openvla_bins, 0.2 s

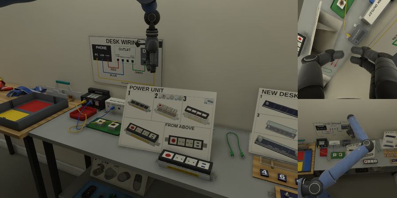R 16 -145 1110, 0 92 39, -9 -39 92, 16, tips 0 -20 159, 15 18 160, -15 19 160. Base. Camera 593, 0 -92 -38

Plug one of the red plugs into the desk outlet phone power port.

129 128 128 128 128 128 27 128 128 128 128 128 128 128 128 128 128 115 128
